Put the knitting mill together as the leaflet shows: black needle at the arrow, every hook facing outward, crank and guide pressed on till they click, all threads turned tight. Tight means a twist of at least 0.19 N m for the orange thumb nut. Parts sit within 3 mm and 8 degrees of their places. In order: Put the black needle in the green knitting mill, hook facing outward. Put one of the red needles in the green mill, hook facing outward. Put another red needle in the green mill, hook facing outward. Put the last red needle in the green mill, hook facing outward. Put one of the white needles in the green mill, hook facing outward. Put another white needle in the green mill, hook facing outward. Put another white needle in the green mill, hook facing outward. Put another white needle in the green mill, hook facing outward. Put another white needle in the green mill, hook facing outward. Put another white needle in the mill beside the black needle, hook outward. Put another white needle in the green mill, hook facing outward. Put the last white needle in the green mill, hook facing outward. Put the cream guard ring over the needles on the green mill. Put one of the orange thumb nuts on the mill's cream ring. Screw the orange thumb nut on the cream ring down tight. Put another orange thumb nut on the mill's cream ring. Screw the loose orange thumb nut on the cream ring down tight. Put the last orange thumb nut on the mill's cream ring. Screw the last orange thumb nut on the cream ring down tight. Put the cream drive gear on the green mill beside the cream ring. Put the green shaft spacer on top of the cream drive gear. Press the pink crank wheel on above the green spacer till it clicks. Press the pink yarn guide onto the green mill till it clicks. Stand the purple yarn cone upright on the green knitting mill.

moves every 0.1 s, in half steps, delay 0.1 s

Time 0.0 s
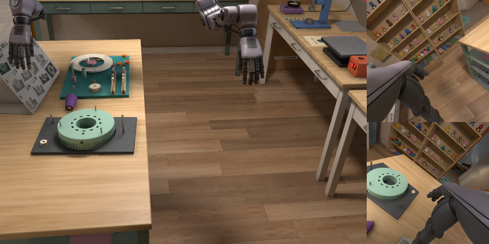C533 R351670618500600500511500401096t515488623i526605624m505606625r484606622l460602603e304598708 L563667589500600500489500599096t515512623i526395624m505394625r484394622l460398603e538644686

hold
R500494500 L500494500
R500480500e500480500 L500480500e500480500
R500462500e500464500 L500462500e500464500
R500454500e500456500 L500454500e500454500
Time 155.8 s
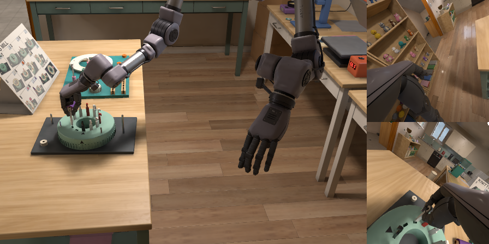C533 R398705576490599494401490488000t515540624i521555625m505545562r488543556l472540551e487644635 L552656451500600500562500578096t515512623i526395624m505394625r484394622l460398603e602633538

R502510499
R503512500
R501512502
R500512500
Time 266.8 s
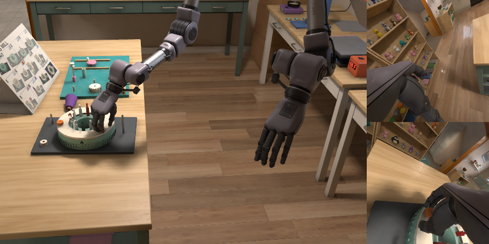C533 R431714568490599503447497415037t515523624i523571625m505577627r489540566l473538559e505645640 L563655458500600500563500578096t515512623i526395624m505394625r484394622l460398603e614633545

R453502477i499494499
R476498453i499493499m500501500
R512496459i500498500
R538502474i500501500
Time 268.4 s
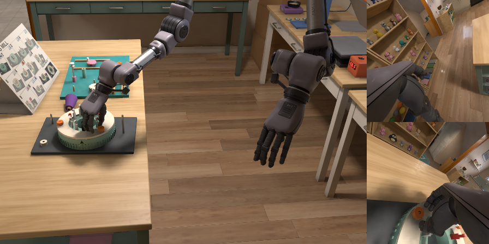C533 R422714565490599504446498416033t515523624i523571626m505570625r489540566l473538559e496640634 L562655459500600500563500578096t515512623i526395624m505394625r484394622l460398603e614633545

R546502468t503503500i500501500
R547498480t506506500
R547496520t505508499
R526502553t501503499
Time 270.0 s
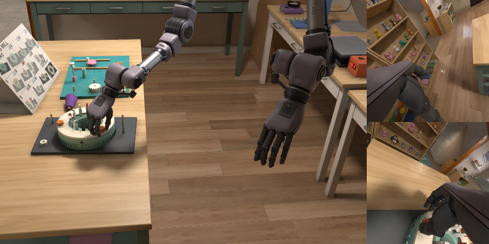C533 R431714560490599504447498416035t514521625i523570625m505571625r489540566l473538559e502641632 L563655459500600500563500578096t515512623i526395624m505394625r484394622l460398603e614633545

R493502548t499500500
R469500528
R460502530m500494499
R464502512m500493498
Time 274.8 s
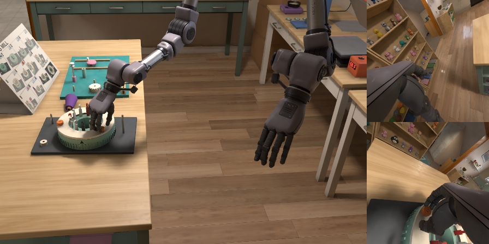C533 R429714569490599503447497415036t515524624i523575626m505574626r489540566l473538559e503644640 L563655459500600500563500578096t515512623i526395624m505394625r484394622l460398603e614633545

R475500459i499493499m500499500
R506498464i500498500m500502500
R528500477
R534500475t504504500i500501500
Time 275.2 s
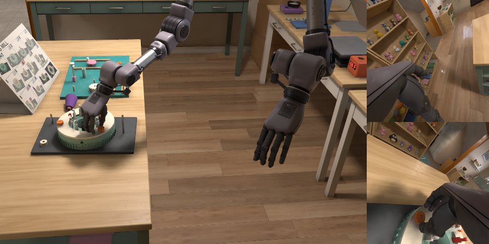C533 R425714564490599504446498416036t512519625i523570625m505570625r489540566l473538559e498640634 L562655459500600500563500578096t515512623i526395624m505394625r484394622l460398603e614633545

R522500486500484500500t504506499
R505502516500454500500t504508499
R492502536500430500500
R493498525499420498500t500503500
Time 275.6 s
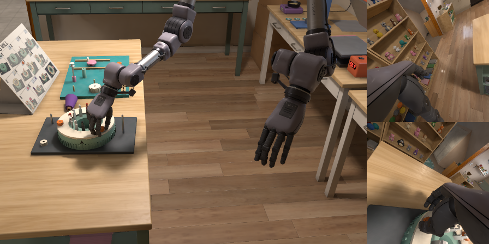C533 R429715563490599503459499409033t516523624i523571625m505571625r489540566l473538559e499641635 L563655459500600500563500578096t515512623i526395624m505394625r484394622l460398603e614633545

R499496506497436500500t499500500
R500496500497466500500t499498500
Rt499498500
hold
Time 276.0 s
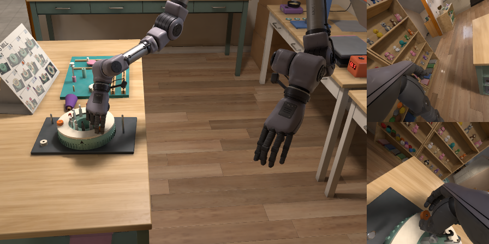C533 R429715566489599498500498400032t516524624i523571625m505571625r489540566l473538559e490639638 L563655459500600500563500578096t515512623i526395624m505394625r484394622l460398603e614633545

hold
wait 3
R500502500
R497504500t499501500i500498500m500498500
Rt499504500i500495500m500495500
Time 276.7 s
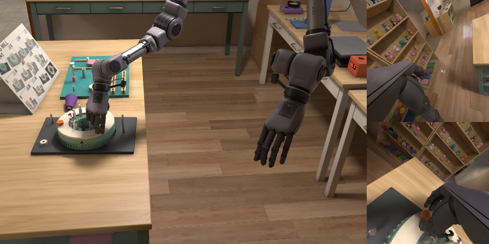C533 R429715566490599498501498400033t516523624i523571625m505571625r489540566l473538559e490639638 L563656459500600500563500578096t515512623i526395624m505394625r484394622l460398603e614633545

Rt500504500
Rt500504500i500495500m500495500
Rt500499500i500495500m500495500
Ri500495500m500495500
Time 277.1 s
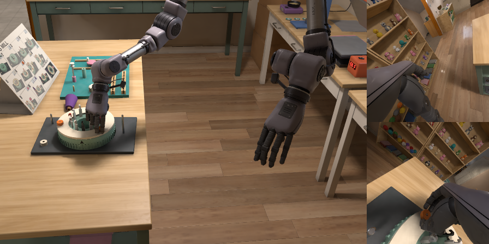C533 R428715566490599498501498400024t515526624i522566625m505566625r489540566l473538559e489638638 L563656459500600500563500578096t515512623i526395624m505394625r484394622l460398603e614633545

Ri500495500m500495500
Ri499495500m500495500
Rt501506499i500497499m500497499
Rt502518496i499492497m500493496r500500498l500500498
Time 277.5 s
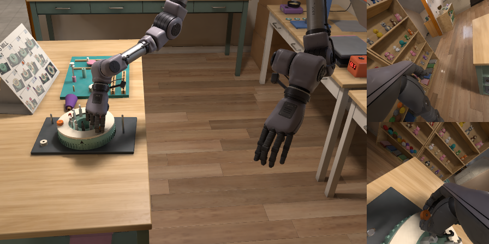C533 R428715565490599497501498400021t515525624i522560626m505560626r489540566l473538559e489638637 L563655459500600500563500578096t515512623i526395624m505394625r484394622l460398603e614633545

Rt503528491i499487495m500488494r500500497
Rt503530489i499485494m500486493r500500497l500500497
R500500500500504500500t503531488i499483493m500483492r500500497
R500498500500516500500t503531488i499482493r500500497l500500498
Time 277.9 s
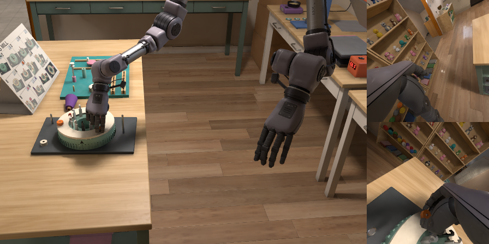C533 R428715566490599498501498400017t515529624i522560625m505560625r489540563l473538557e489638637 L563655459500600500563500578096t515512623i526395624m505394625r484394622l460398603e614633545

R500500500500530500500t503532487r500500497l500500498
R497500500500536500500t504532487m500482491r500500497l500500498
R497500500500538500500
R497500500501538502500t507532487r500501497l500501498
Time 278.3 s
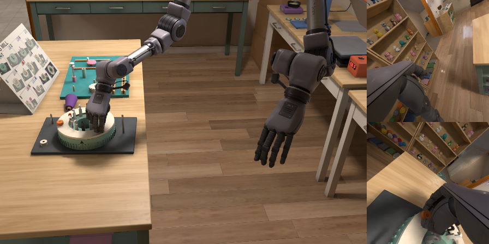C533 R429715565490600500480498402016t512528624i521558625m505560625r489540559l473538554e493640638 L563655459500600500563500578096t515512623i526395624m505394625r484394622l460398603e614633545

R498500501501538502500
R498500501501538502500
R498500501500538500500i499484493r500502499l500501498
R498500501500538500500
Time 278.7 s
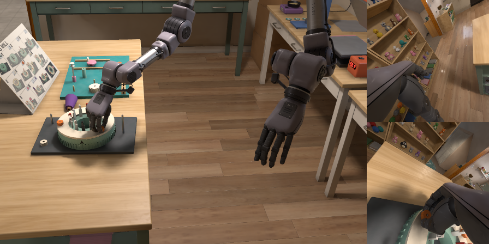C533 R428715565490599503455498411016t513528624i521558625m505561625r488541557l473539552e499642637 L563655459500600500563500578096t515512623i526395624m505394625r484394622l460398603e614633545

R497500502500540500500
R498500501501538502500
R498500501501536502500t509533487l500501500
R497500502500530500500
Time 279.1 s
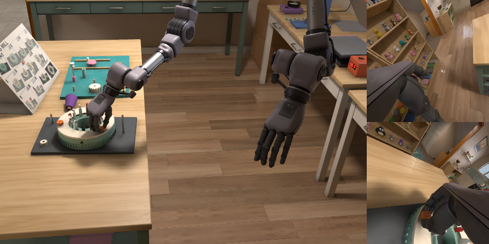C533 R428715565491599505432498426016t511528624i521558625m505561625r488543556l472540551e503642635 L563655459500600500563500578096t515512623i526395624m505394625r484394622l460398603e614633545

R497500502500520500500
R497498502502514499500
R498498501502514499500
R498498501501514502500t511533486i499485494
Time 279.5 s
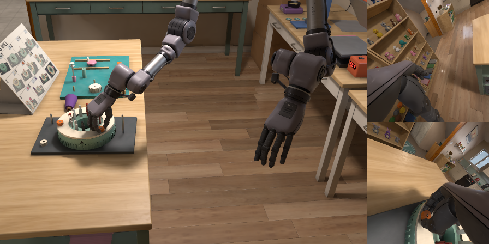C533 R428715565493600506423498436016t511528624i521558625m505560625r488543556l472540551e503641633 L563655459500600500563500578096t515512623i526395624m505394625r484394622l460398603e614633545

R498498501501512502500
R498498501500508500500
hold
hold
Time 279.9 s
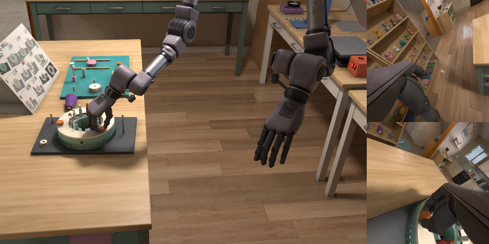C533 R428715565492599507419498442016t512528624i521558625m505561625r488543556l472540551e504641631 L563655459500600500563500578096t515512623i526395624m505394625r484394622l460398603e614633545

Rt509526491i499488496m500486494
Rt503509498i500496499m500495498
Rt500499500i500501500m500500499
Rm500500499
Ri500501500m500500499
R500500503t501500500i500501500m500501500
Rt500498499i500503499m500503500
Rt501495499i501508499m500507500r500499503l500499502
Rt502494500i501512500m500508500r500498506l501498505
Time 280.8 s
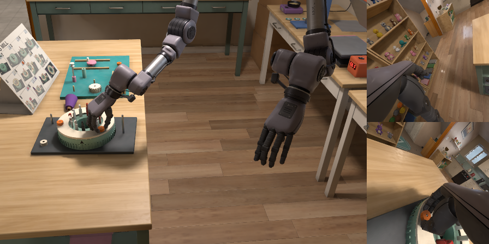C533 R428715565492599507419498442023t512525624i522562625m505564625r488543556l472540551e504641632 L563655459500600500563500578096t515512623i526395624m505394625r484394622l460398603e614633545

R500500500t502497501i501509501r500497507l501497506
R500496500t502500501i500503501r500499505l500498505
R500480500r500500504l500500504
R501458502t501502500i500499500l500500502
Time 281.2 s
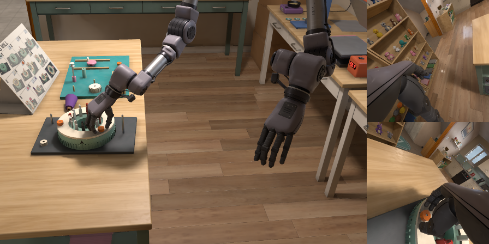C533 R428715565492599507419498442037t514521624i523572626m505571625r489540563l473537557e504641632 L563656459500600500563500578096t515512623i526395624m505394625r484394622l460398603e614633545

R499426506r500500502
R499406518500504500500
R498430561500518500500
R499472603499534498500
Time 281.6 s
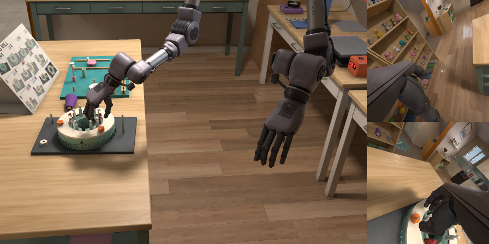C533 R427701567492599506418497443034t515522624i523571626m505572625r489540566l473537559e508643635 L563655459500600500563500578096t515512623i526395624m505394625r484394622l460398603e614633545

R497500631500542497500
R494512634499542498500
R492518635499542498500
R495520638499542498500
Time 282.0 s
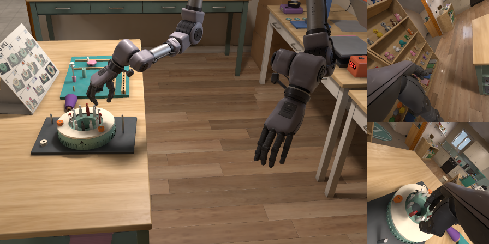C533 R427698590495600507406498466034t515522624i523571626m505572625r489540566l473537559e512649651 L563655459500600500563500578096t515512623i526395624m505394625r484394622l460398603e614633545

R495516635500542500500
R494518631500540500500
R494518631499540498500
R494518634499540498500
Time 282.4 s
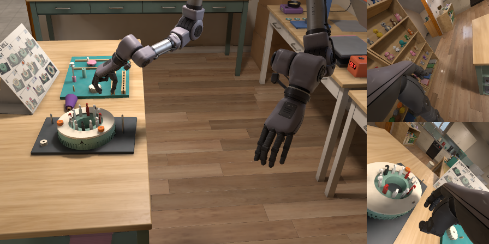C533 R426702618498600506400498495034t515522624i523571626m505572625r489540566l473537559e513651671 L563655459500600500563500578096t515512623i526395624m505394625r484394622l460398603e614633545

R494516631499540498500
R495518635500542500500
R495516635500542500500
R496516632498540501500
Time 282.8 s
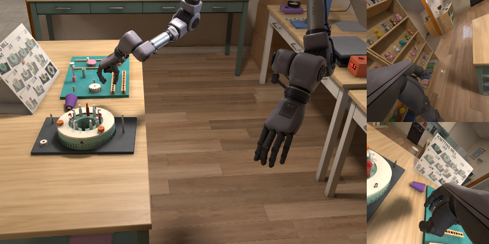C533 R425705646500600505403499524034t515522624i523571626m505572625r489540566l473537559e510647692 L563655459500600500563500578096t515512623i526395624m505394625r484394622l460398603e614633545

R494516631498540501500
R494518631498540501500
R496516630500540500500
R496516630500540500500
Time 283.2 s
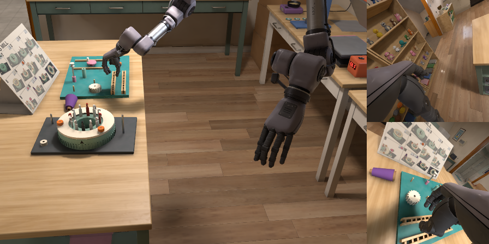C533 R424709674501600503415499552034t515522624i523571626m505572625r489540566l473537559e505637711 L563656459500600500563500578096t515512623i526395624m505394625r484394622l460398603e614633545

R497516634498540501500
R494516634498540501500
R496516632498542501500
R496516632498542501500
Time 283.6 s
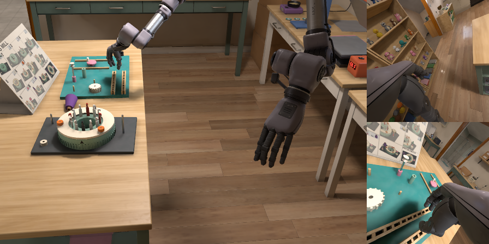C533 R423712701501600502433499574034t515522624i523571626m505572625r489540566l473537559e499626725 L563656459500600500563500578096t515512623i526395624m505394625r484394622l460398603e614633545

R497516631500540500500
R496516630500540500500
R496514612498534501500
R497514597500530503500
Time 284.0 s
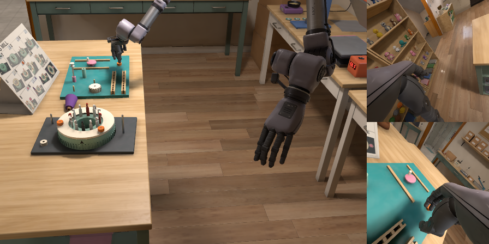C533 R422716729501600500458500591034t515522624i523571626m505572625r489540566l473537559e494617730 L563656459500600500563500578096t515512623i526395624m505394625r484394622l460398603e614633545

R499518563501520502500
R500524530
R502518509502502499500
hold
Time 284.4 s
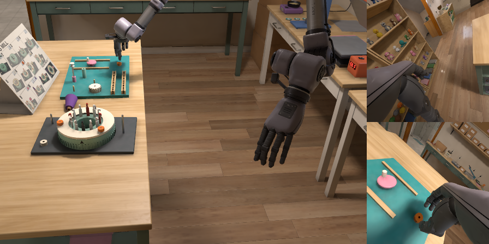C533 R422720743500600500472500596034t515522624i523571626m505572625r489540566l473537559e492619728 L563656459500600500563500578096t515512623i526395624m505394625r484394622l460398603e614633545

hold
hold
hold
hold
hold
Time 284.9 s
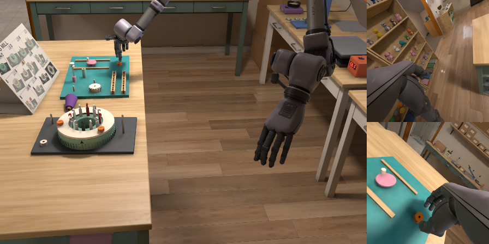C533 R422721744500600500472500596034t515522624i523571626m505572625r489540566l473537559e492620727 L563656459500600500563500578096t515512623i526395624m505394625r484394622l460398603e614633545

R494520499
R490538500
R496544498
R500534500
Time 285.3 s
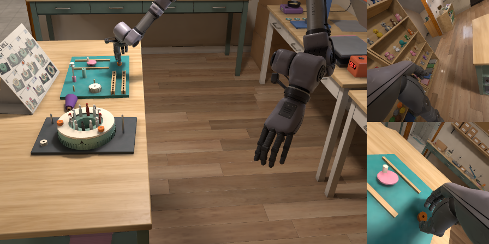C533 R421726743500600500472500596034t515522624i523571626m505572625r489540566l473537559e492624723 L563655459500600500563500578096t515512623i526395624m505394625r484394622l460398603e614633545

R500520500
hold
hold
hold
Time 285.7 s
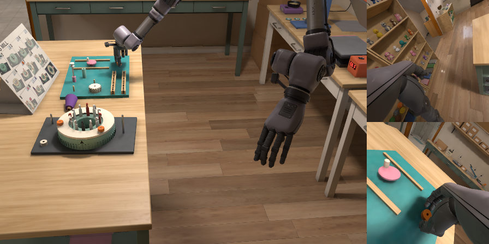C533 R421729743500600500472500596034t515522624i523571626m505572625r489540566l473537559e492629717 L563655459500600500563500578096t515512623i526395624m505394625r484394622l460398603e614633545

hold
Rt500503500i500496500m500496500
Rt500505500i499494500m500495500
Rm500495500
Rt500504500i499494500m500495500
Rt500504500i499494500m500495500
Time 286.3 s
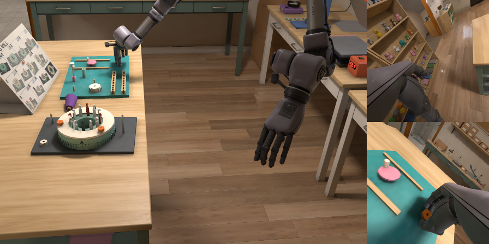C533 R421729743500600500472500596025t515526624i522566626m505567625r489540566l473537559e492629717 L563656459500600500563500578096t515512623i526395624m505394625r484394622l460398603e614633545

Rt500504500i499494500m500495500
Rt500501500i500498500m500499500
Rt501506499i500497499m500498499r500500499
Rt501511497i500495498m500496498r500500497l500500498
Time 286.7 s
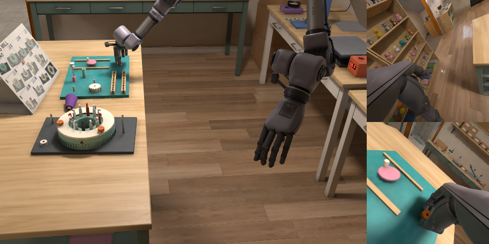C533 R421729744500600500472500596021t515527625i522562626m505563626r489540566l473537559e492629717 L563656459500600500563500578096t515512623i526395624m505394625r484394622l460398603e614633545

Rt502514496i499493497m500494497
Rt501513496r500500497l500500497
Rt501514496i499491497m500493497r500500497
Ri499491498m500493498l500500498
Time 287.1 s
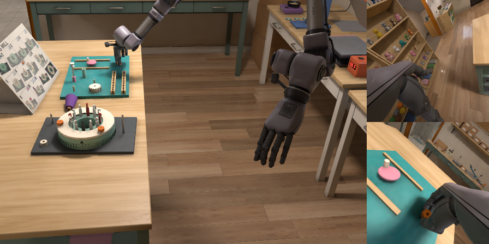C533 R421729743500600500472500596018t515529624i522562625m505563625r489540562l473537556e492629717 L563656459500600500563500578096t515512623i526395624m505394625r484394622l460398603e614633545

Rr500500497l500500498
hold
R500488500r500501497l500501498
R498468501
